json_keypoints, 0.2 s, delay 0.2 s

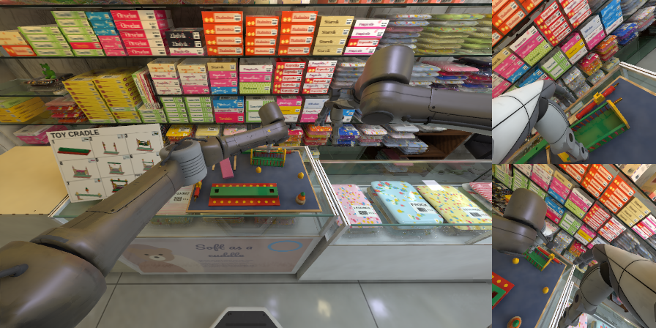R 614 -270 1181, 0 0 -100, 100 0 0, 104, tips 9 -10 133, 26 112 135, 6 113 135, -11 43 71. L 795 -119 997, -1 1 -100, -99 11 1, 92, tips 10 3 134, 25 -105 135, 6 -105 135, -11 -43 71. Base. Head 0 43. Camera 140 -4 1480, 73 0 -68, 0 -100 0
{"right": {"points": [614.6, -269.8, 1300.7, 552.5, -270.2, 1180.8, 676.2, -270.3, 1180.6], "thumb": [8.7, -10.1, 133.0], "index": [25.9, 112.3, 134.9], "middle": [6.5, 112.8, 135.3], "ring": [-11.1, 43.0, 71.2]}, "left": {"points": [795.9, -119.8, 1117.1, 739.1, -113.0, 997.8, 850.2, -124.7, 996.5], "thumb": [9.8, 3.0, 133.7], "index": [25.5, -104.9, 135.2], "middle": [6.5, -104.9, 135.3], "ring": [-11.0, -43.5, 71.5]}, "base": [0.0, 0.0, 0.000], "head": [0.000, 0.749]}

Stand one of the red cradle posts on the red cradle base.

{"right": {"points": [614.7, -269.3, 1300.8, 552.6, -269.8, 1180.9, 676.3, -269.8, 1180.7], "thumb": [8.8, -9.9, 133.1], "middle": [6.5, 112.7, 135.4], "ring": [-11.1, 43.0, 71.1]}, "left": {"points": [797.0, -117.4, 1110.4, 740.9, -111.2, 990.7, 852.0, -122.7, 990.2], "thumb": [9.9, 3.4, 134.1], "middle": [6.5, -105.0, 135.3], "ring": [-11.0, -44.1, 71.2]}, "head": [0.003, 0.749]}
